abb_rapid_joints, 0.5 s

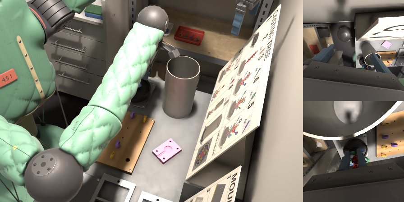R joints 100 4 -80 108 -75 97 -90, 505 246 109, -5 -2 -100, 27 -96 0, 22. L joints 145 53 -124 94 120 -100 34, 721 415 321, 0 0 -100, 0 -100 0, 110. Torso joints 461. Camera 950 -413 899, -35 55 -76, 81 58 5
T_ROB_R: MoveAbsJ [99.5,3.7,-80.3,107.8,-75.2,96.9,-89.9], vmax, fine, tool0;
T_ROB_R: g_MoveTo 21.6;
T_ROB_L: MoveAbsJ [144.7,53.4,-124.3,94.5,120.3,-99.9,34.2], vmax, fine, tool0;
T_ROB_L: g_MoveTo 110.0;
Set_torso [460.6];

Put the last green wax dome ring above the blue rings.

T_ROB_R: MoveAbsJ [99.1,4.1,-80.2,109.1,-75.8,95.9,-88.6], vmax, fine, tool0;
T_ROB_R: g_MoveTo 20.6;
